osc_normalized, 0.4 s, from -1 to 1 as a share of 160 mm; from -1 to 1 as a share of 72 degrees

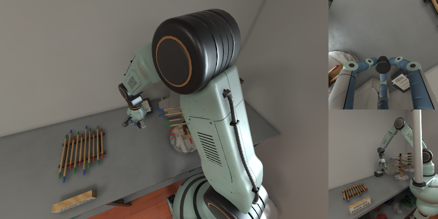R 437 166 193, 0 1 -100, 98 20 1, 31, tips 0 -24 147, 20 12 146, -21 12 146. Base. Head -22 50. Camera 39 181 766, 59 -24 -77, -38 -93 0

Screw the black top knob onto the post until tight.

[0.213, -0.259, 0.498, -0.002, 0.001, 0.102, 0.77, 0.000, 0.000, 0.000, 0.000, 0.000, 0.000, 0.000, 0.000, 0.000, 0.000, 0.000, 0.000, 0.000, 0.000]
